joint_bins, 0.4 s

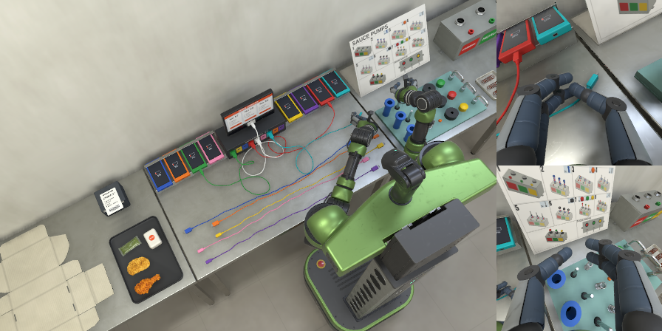R joints 37 19 138 41 -109 81, 525 -473 999, 68 -51 -52, -43 -86 27, 20, tips 0 -19 145, 12 17 146, -12 18 146. L joints -51 27 82 12 -56 82, 576 -308 794, 83 -22 -51, -42 -85 -31, 0, tips 0 -6 137, 12 -18 146, -12 -11 147. Torso joints 434. Base. Camera -233 524 2608, 42 -13 -90, -47 -88 -10

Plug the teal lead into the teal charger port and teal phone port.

128 128 128 128 128 128 39 128 128 128 128 128 128 128 128 128 129 129 129 131 124 125 33 128 138 132 128 129 128 128 124 129 128 128 128 128
